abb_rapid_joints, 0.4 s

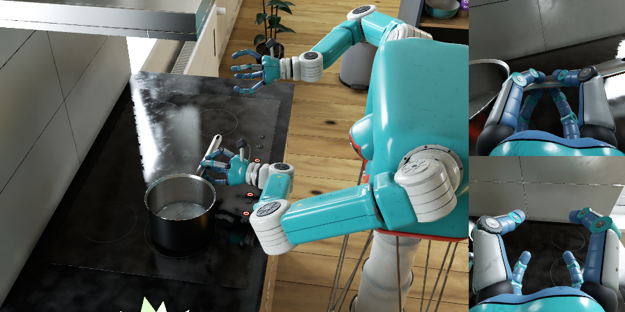R joints 25 73 -43 137 163 57 43, 491 -292 251, 99 13 -11, 2 -71 -70, 79, tips 0 -46 123, 46 0 122, 0 46 123, -46 0 123. L joints 62 13 -93 87 -27 -80 -125, 535 -37 110, 98 -19 -8, -11 -80 59, 22, tips 0 19 119, 12 0 122, 0 -16 120, -10 0 122. Torso joints 586. Camera 257 1092 1132, 13 -75 -65, -99 -17 -1
T_ROB_R: MoveAbsJ [24.7,72.7,-43.1,137.2,162.6,56.7,43.0], vmax, fine, tool0;
T_ROB_R: g_MoveTo 78.7;
T_ROB_R: Set_thumb [0.0,-46.3,123.0];
T_ROB_R: Set_index [46.3,0.0,122.5];
T_ROB_R: Set_middle [0.0,45.8,122.8];
T_ROB_R: Set_ring [-45.8,0.0,122.6];
T_ROB_L: MoveAbsJ [62.2,12.9,-92.9,86.7,-27.3,-80.3,-125.0], vmax, fine, tool0;
T_ROB_L: g_MoveTo 21.8;
T_ROB_L: Set_thumb [0.0,19.1,119.2];
T_ROB_L: Set_index [12.0,0.0,122.1];
T_ROB_L: Set_middle [0.0,-16.2,119.9];
T_ROB_L: Set_ring [-10.0,0.0,121.8];
Set_torso [585.7];

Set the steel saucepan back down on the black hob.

T_ROB_R: MoveAbsJ [24.6,72.7,-43.0,137.3,162.5,56.7,43.0], vmax, fine, tool0;
T_ROB_R: g_MoveTo 79.1;
T_ROB_R: Set_thumb [0.0,-46.5,123.0];
T_ROB_R: Set_index [46.6,0.0,122.5];
T_ROB_R: Set_middle [0.0,46.2,122.8];
T_ROB_R: Set_ring [-46.2,0.0,122.6];
T_ROB_L: MoveAbsJ [61.2,12.1,-93.9,84.7,-31.0,-80.6,-122.4], vmax, fine, tool0;
T_ROB_L: g_MoveTo 6.5;
T_ROB_L: Set_thumb [0.0,-0.4,107.6];
T_ROB_L: Set_index [-27.0,0.0,82.6];
T_ROB_L: Set_middle [0.0,15.5,94.0];
T_ROB_L: Set_ring [27.9,0.0,82.8];
